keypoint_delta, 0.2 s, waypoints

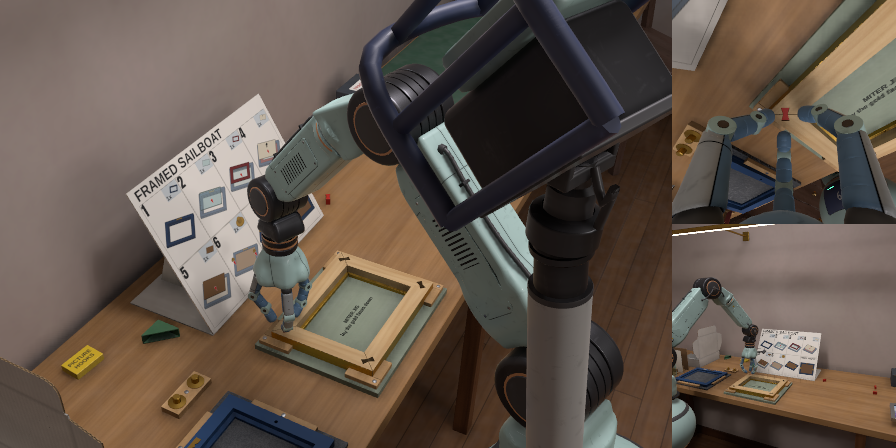R -94 959 1042, 0 100 -6, 97 -1 -25, 29, tips 0 -21 146, 23 13 147, -17 10 147. Base. Camera 1021, 0 59 81, 100 0 0

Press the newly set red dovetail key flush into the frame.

R497497509505499510495501512t500501500i494497500m499500500 B500500500
